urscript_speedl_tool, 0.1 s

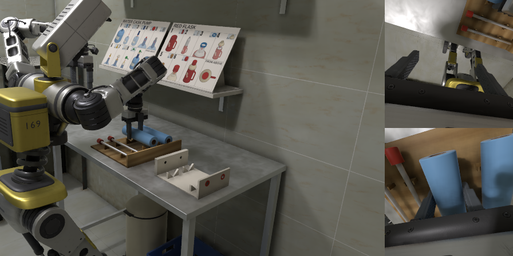R -229 521 1449, 0 100 0, 70 0 71, 48. L -448 292 1413, 0 100 0, 76 0 -65, 110. Base. Camera 573, 2 31 95, 100 -6 0

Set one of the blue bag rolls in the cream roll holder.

speedl(in_tool([-0.115, 0.002, -0.186, 0.00, 0.00, 0.00]), a=5) # right
rq_move(166) # right
speedl(in_tool([0.000, 0.000, 0.000, 0.00, 0.00, 0.00]), a=5) # left
rq_move(0) # left
set_base([0.000, 0.000, 0.00])
